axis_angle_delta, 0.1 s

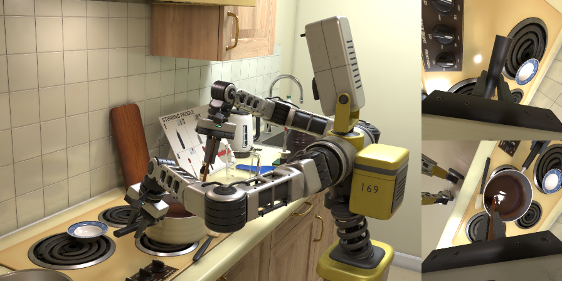R 407 127 243, 6 20 -98, 70 69 18, 9. L 465 402 93, 41 4 -91, 91 2 42, 23. Base. Camera -375 1341 673, 52 -81 -25, -83 -55 4

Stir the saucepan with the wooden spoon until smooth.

right position: -1.1 2.4 -0.1; rotation: 0.69 0.71 0.13 3.4; gripper: 0.0
left position: 0.0 0.0 0.0; rotation: -0.37 -0.13 0.92 0.3; gripper: 1.7
base: 0.0 0.0 0.0
